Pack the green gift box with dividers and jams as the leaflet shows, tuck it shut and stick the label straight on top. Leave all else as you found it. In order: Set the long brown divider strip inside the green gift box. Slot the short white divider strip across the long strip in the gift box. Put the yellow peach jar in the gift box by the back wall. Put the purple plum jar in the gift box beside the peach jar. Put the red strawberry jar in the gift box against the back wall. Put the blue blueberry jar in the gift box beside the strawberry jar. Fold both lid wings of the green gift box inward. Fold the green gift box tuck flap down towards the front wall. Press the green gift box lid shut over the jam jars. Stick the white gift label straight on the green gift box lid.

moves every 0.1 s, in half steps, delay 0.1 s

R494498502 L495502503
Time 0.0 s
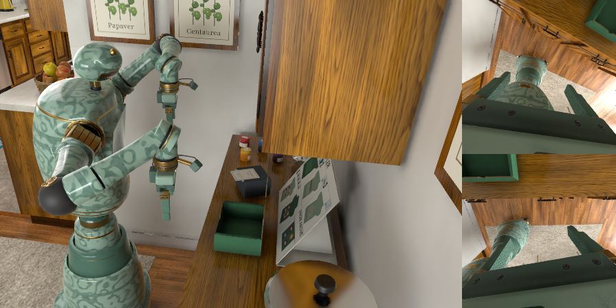C528 R462662473501600499508499400110e400630443 L450641571500600499508499400110e434586647

L497502502 E509498
E532494
E565488
R493498504 E599482
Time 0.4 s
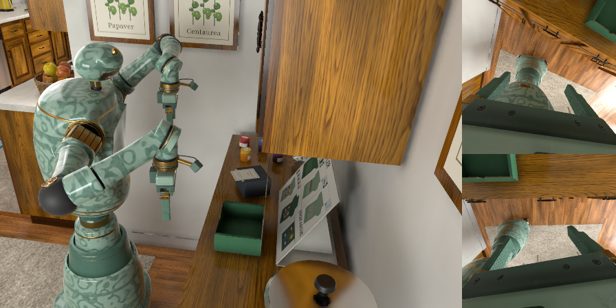C528 R462662473501600499508499400110e400630443 L450641571499600500508500400110e434585647

E624477
L498502505 E638474
E638474
E623477
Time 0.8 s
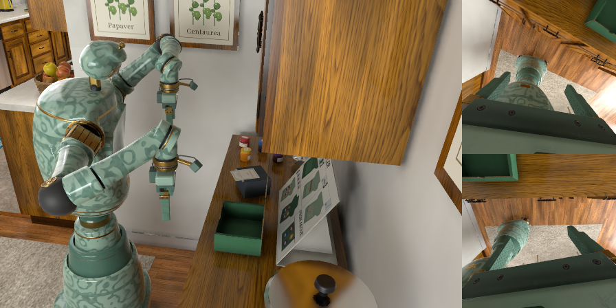C528 R462662473501600499508499400110e400630443 L450641571499600500508500400110e434586647

E595482
E559489
hold
hold
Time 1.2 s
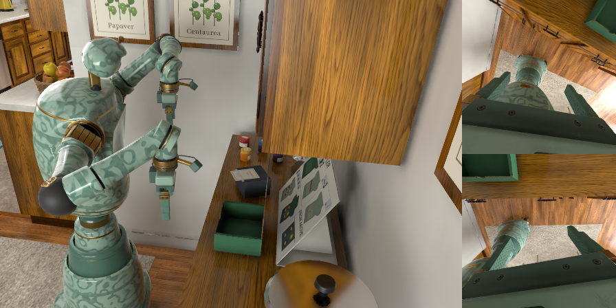C528 R462662473501600499508499400110e400630443 L450641571499600500508500400110e434586647

hold
hold
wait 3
B501500497
B504500492
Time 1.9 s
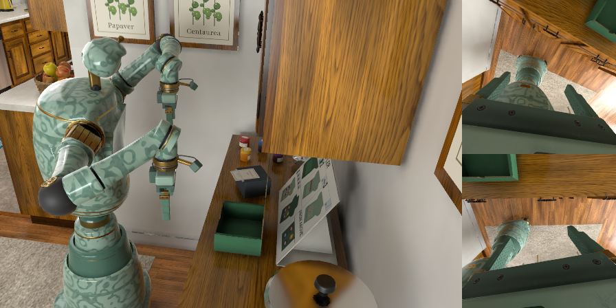C528 R462662473501600499508499400110e400630443 L450641571499600500508500400110e434586647

B508500486
B512500479
B515500473
B518499467
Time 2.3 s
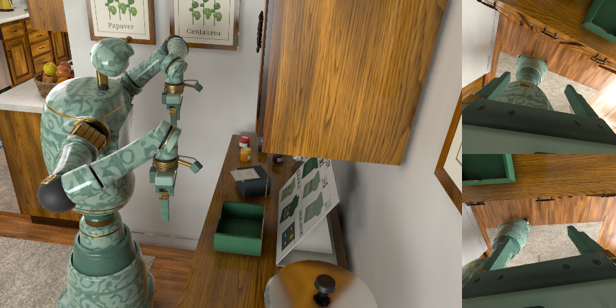C528 R462661471500600498503498400110e397632441 L455642571499600499503499400110e439585643

R481500484 B521499461
R489498496 B524499457
R493494508 B526499455
B527499453
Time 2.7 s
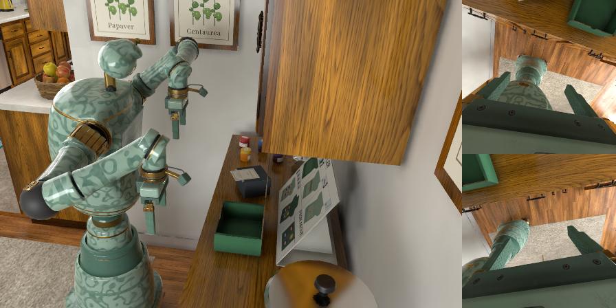C528 R456662458501600499491499400110e388634439 L460641558499600500492500400110e453584632

B527499450
B527499449
R489496502 B528499450
B527499451
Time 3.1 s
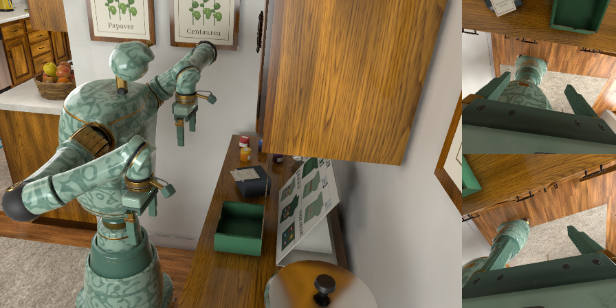C528 R449662446501600499477499403110e379634437 L468641543499600500477500403110e472584619

B526499453
B525499456
B522499459
B520499463
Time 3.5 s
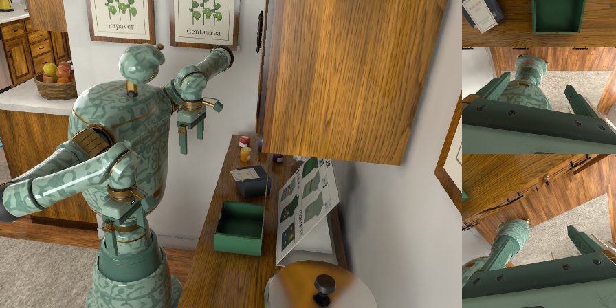C528 R441662436501600499463499407110e370634436 L473641530499600500464500407110e488584603

B518499468
B515499473
B511500479
B507500486
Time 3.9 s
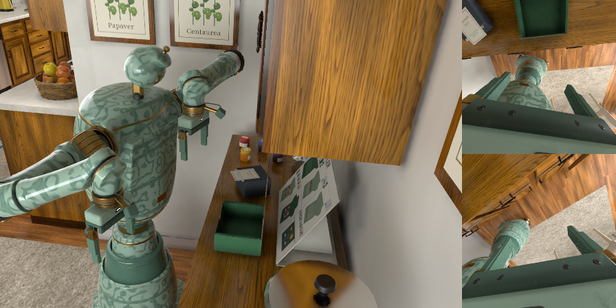C528 R435662429500600499455499411110e364634436 L476641520499600500455500411110e498584591

B504500493
R491496505
hold
hold
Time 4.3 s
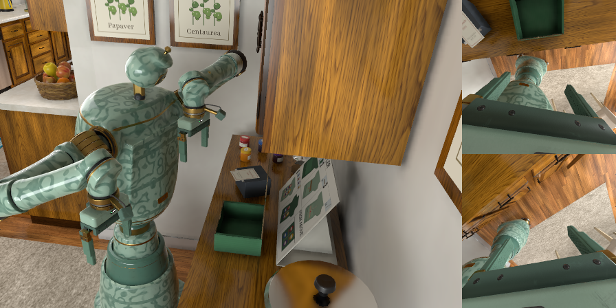C528 R434662428500600499453499412110e362634436 L476641518499600500454500411110e500584588

hold
R493502505 L499508504
R497516504e529496488 L501520504e511528492
R498534502e533518488 L500534502e511538490
R498548502e532532486 L500546498e514550486
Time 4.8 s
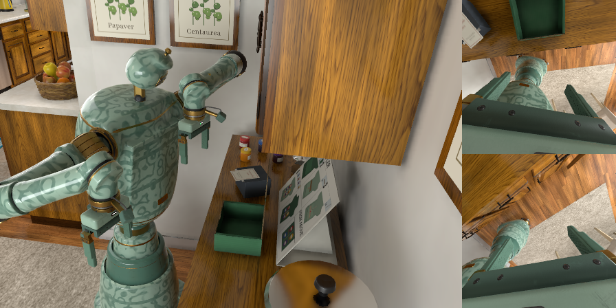C528 R434664428500600499453499412110e363635436 L476645519499600500454500411110e500585588

R498554502e528536486 L498554498e522558483
R497554504e528538486 L496556503500500500500e526564482
R496548503e528536486 L496550503e528562484
R494542503e528532486 L496544503e528560484
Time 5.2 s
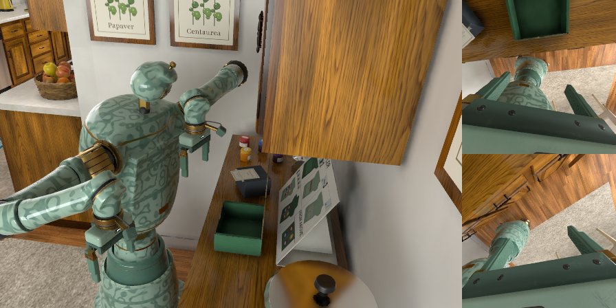C528 R434676428500600499453499412110e363646436 L477656518499600500454500411110e501593587

R494536503e528528486 L496538503e526558484
R495530505502500500500e528526486 L494530503e522554487
R493518505e528520486 L494520503e519546489
Re523496489 L494508503e513534490
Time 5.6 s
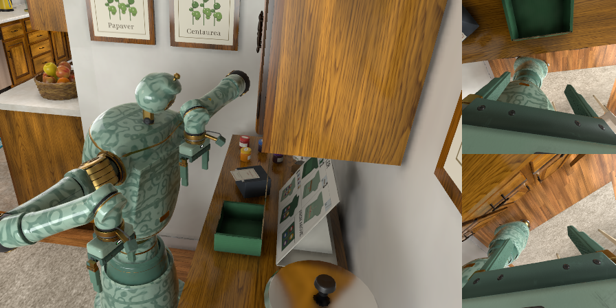C528 R434684428500600499453500412110e364656435 L476663518499600500454500411110e504602586

R495498505 Le515522492
hold
hold
hold
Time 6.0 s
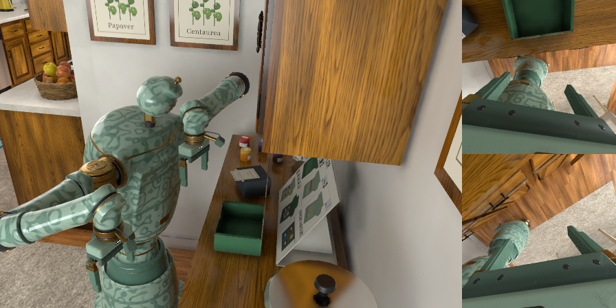C528 R433684428500600499453499412110e363656436 L476664519499600500454500411110e504604586

L517506522500498500500
L540512545
L557518565500496500500
L566522572500494500500
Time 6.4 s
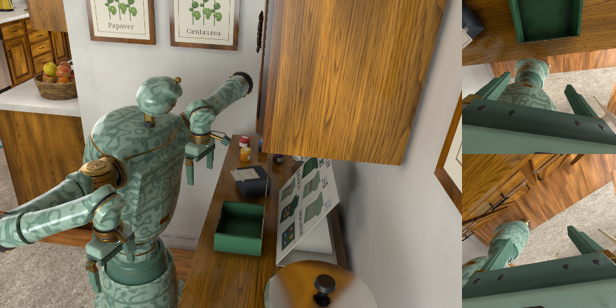C528 R434684428500600499453500412110e363656436 L482665525499600500455500411110e507604591

L568522574500494500500
L569522576
L569520576502496500500
L569522576502494500500
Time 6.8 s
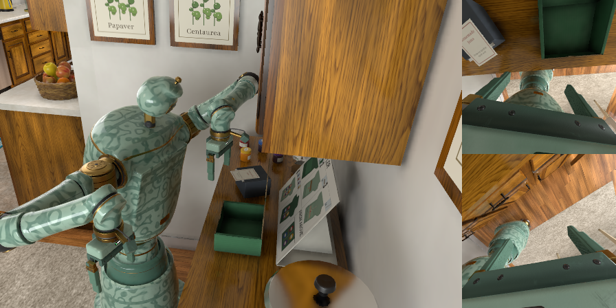C528 R434684428500600499453500412110e363656436 L498670540499600499458499409110e516610609

L569522576502494500500
L571522577502496498500
L571520575502496498500
L570520573502494500494e518560556
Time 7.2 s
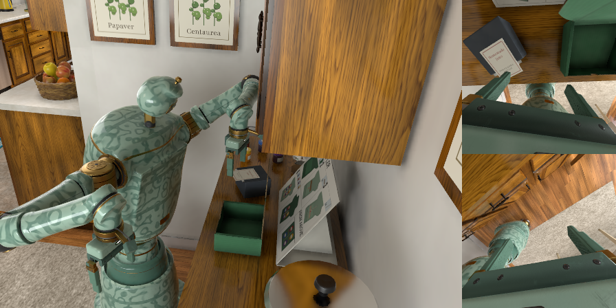C528 R434684428500600499453500412110e363656436 L513674556499600499462499408110e520618628

L574520573502494500500e513560555
L576520571500494500493
L578520570
L578518568502496498492
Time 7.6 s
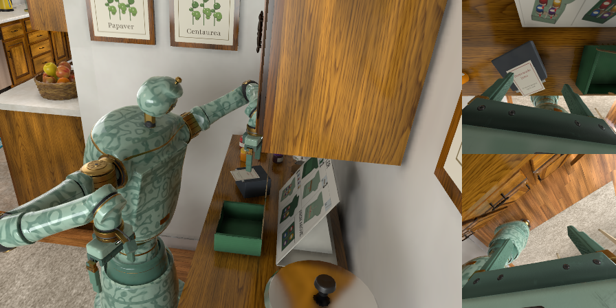C528 R434684428500600499453499412110e363656436 L529679571499600499466499406098e520628644

L579518566502494498500
L581518566502494498491
L581518566502496498500
L581518566502496498492
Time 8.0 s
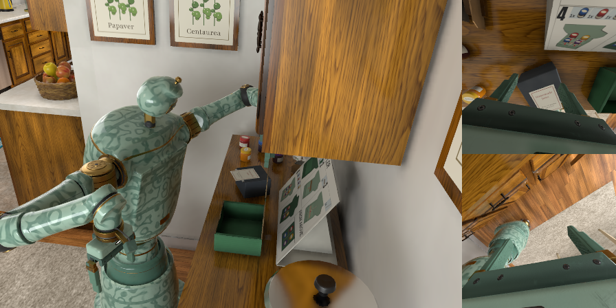C528 R434684428500600499453499412110e363656436 L547682585499600499469499405081e518637654

L583518566502496498500
L581518566502494500491
L579518566
L581518566500496498492
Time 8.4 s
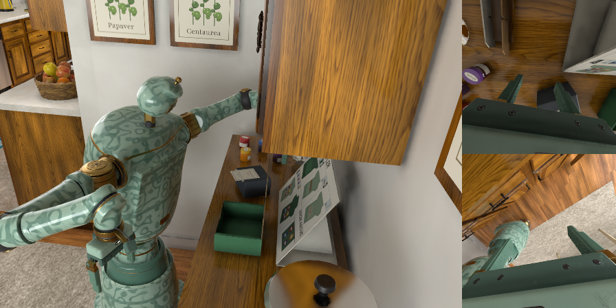C528 R434684428500600499453499412110e363656436 L565686598499600500472500404064e517642657

L581516564499494496500
L579516562501494496494
L568514558502496498500
L555512547
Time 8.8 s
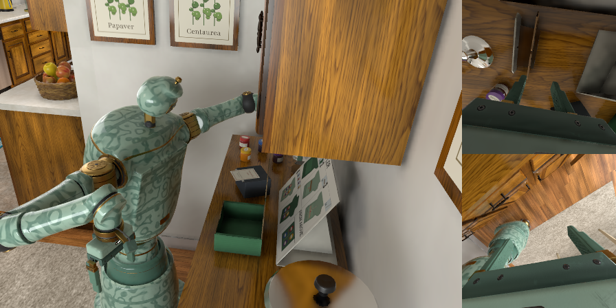C528 R434684428500600499453499412110e363656436 L583690611499600500476499403050e519645655

L530506528
L507502509
hold
hold
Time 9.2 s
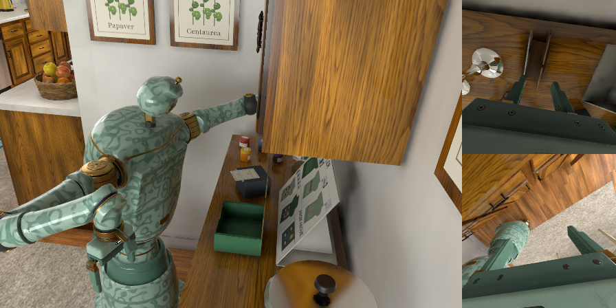C528 R434684428500600499453499412110e363656436 L589692616500600500476500403050e521646653

hold
hold
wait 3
L496520499500498500486
L497542496500498500476
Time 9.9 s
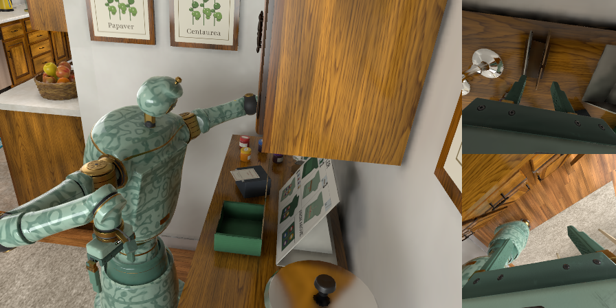C528 R434684428500600499453499412110e363656436 L589692616500600500476500403050e521646653

L497556496500498500500
L497560496
L496554501
L496542503
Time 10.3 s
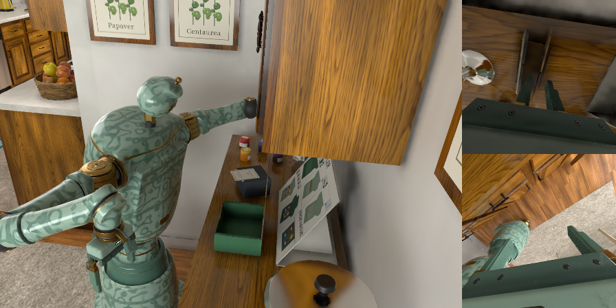C528 R434684428500600499453499412110e363656436 L589704615500600500477500403026e522650653

L494524503
L494508501
hold
L496498501500500500474
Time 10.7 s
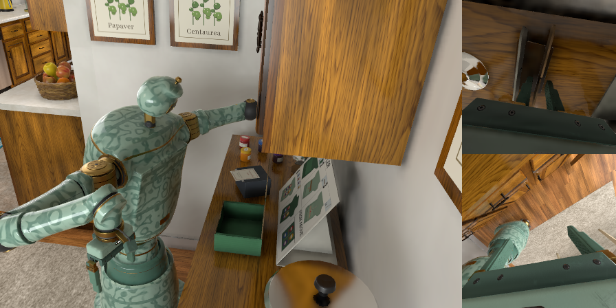C528 R434684428500600499453499412110e363656436 L589708615500600500477500403026e522653653

hold
hold
hold
hold
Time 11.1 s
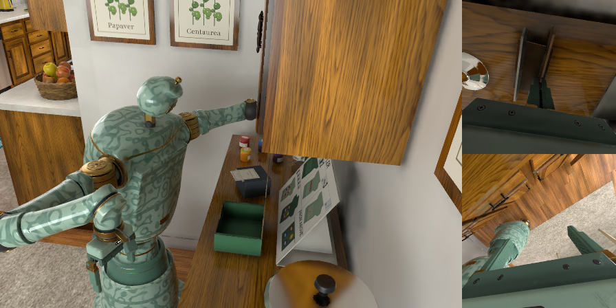C528 R434684428500600499453499412110e363656436 L590708615500600500477500403002e522653653

hold
L494500503
hold
hold
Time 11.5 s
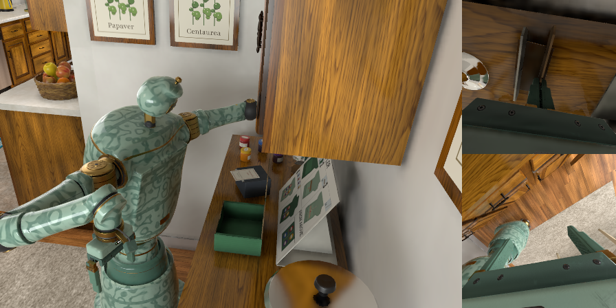C528 R434684428500600499453499412110e363656436 L589708615500600500477500403002e522653653

L494470501
L494438501
L484414500
L469408496500502500500e510460472
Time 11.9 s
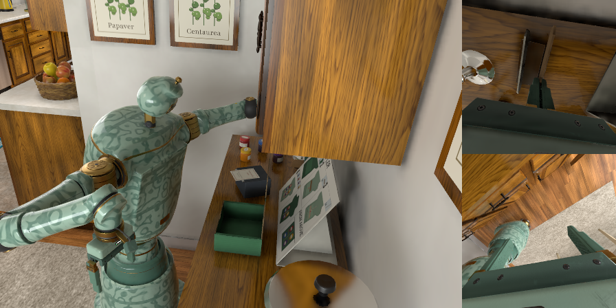C528 R434684428500600499453499412110e363656436 L589699615500600500477500403002e522650653

L438426492500506500500
L410450490500510502500
L395470486500512502500
L391480484500512502500
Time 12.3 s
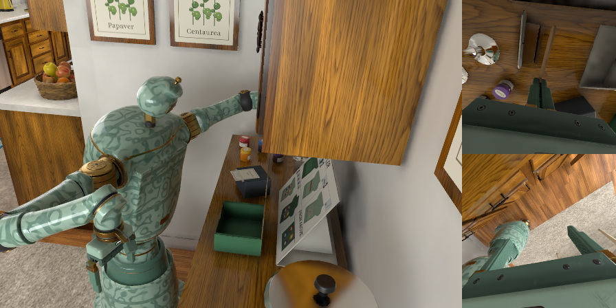C528 R434684428500600499453499412110e363656436 L575685612502600500472500404002e516645659

L388484479501514504500
L388486475499516504500
L392486464499520504500
L399488451501524504500
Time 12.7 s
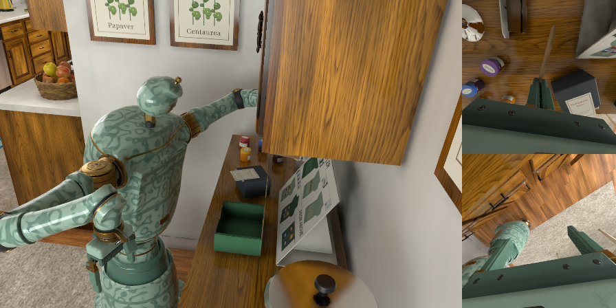C528 R434684428500600499453499412110e363656436 L553682607502600500462500408002e509646667

L405492436501528504500
L414496427500532502500
L421498420498536502500
L426498413498538502500
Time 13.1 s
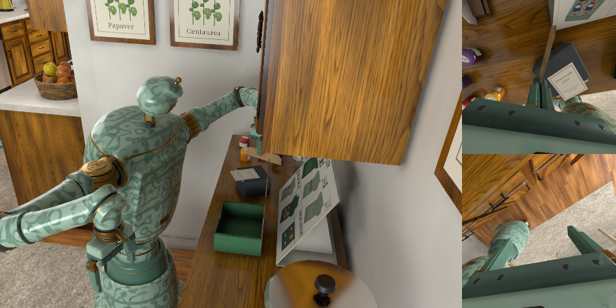C528 R434684428500600499453499412110e363656436 L534680593501600501443501418002e511642665

L429500409498538502500
L431500408498538502500
L431500408498538502500
L431500408498538500500
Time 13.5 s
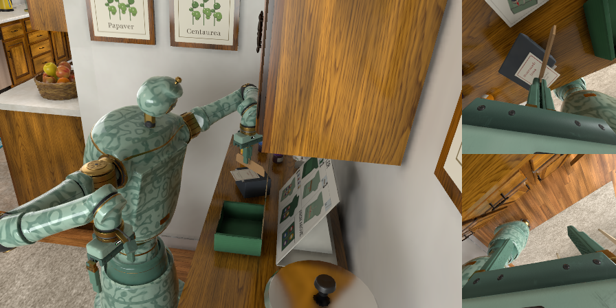C528 R434684428500600499453499412110e363656436 L520680574501600501422501437002e519634650

L431502408498540500500
L431502408498540502500
L431502408498538502500
L433502406496538501500
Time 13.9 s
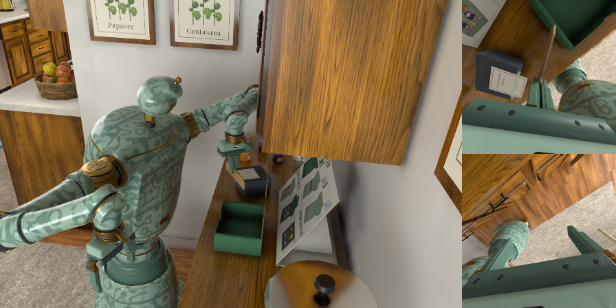C528 R434684428500600499453499412110e363656436 L507680555501600501408501461002e525627628

L443504403496540501500
L460508396498542502500
L496516398498540502500
L532522405498536500500
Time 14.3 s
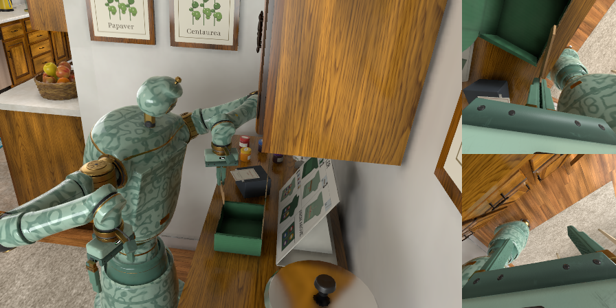C528 R434684428500600499453499412110e363656436 L497681534500600501401500490002e526626603

L562524423498528500500
L576526437498520498500
L574524452498516498500
L562520464498512498500
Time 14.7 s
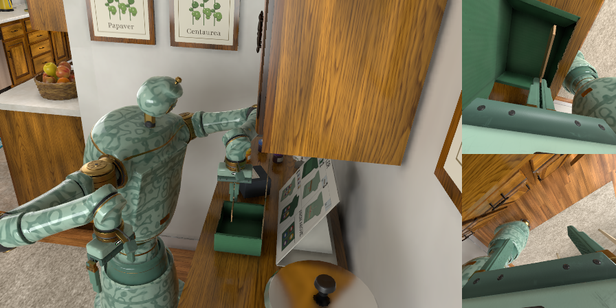C528 R434684428500600499453499412110e363656436 L511685518499600501400499508002e526634590

L534512479
L509506495498502498500
hold
hold
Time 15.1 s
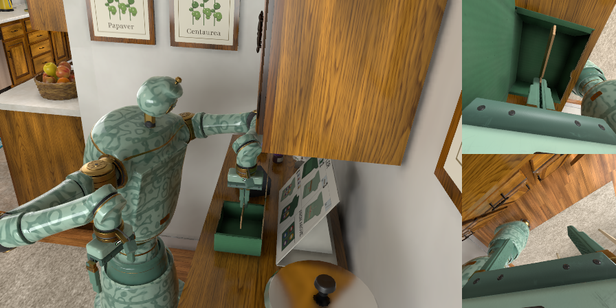C528 R434684428500600499453499412110e363656436 L518687514500600500401500512002e527639587

L498502500
hold
L494512499
L490530497
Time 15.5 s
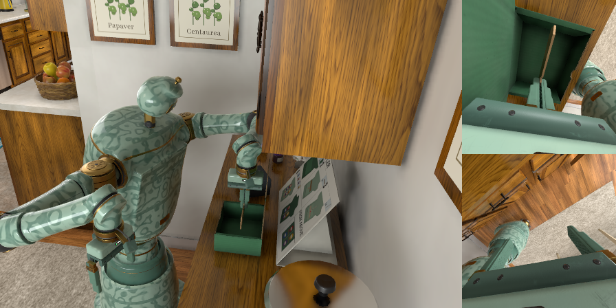C528 R434684428500600499453499412110e363656436 L518688514500600499401500512002e527639587

L490550497502502500500
L492564499e506566481
L494566501
L496558503
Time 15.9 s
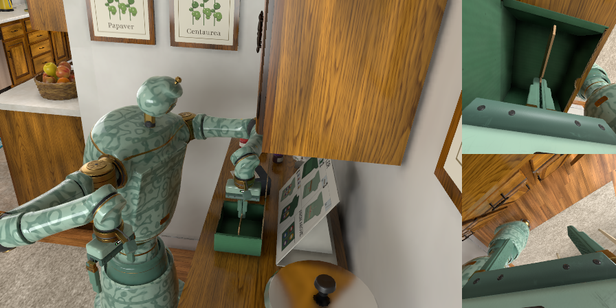C528 R434684428500600499453499412110e363656436 L516699513500600501401500513002e528646586

L498542502
L496520501
L496504501
hold
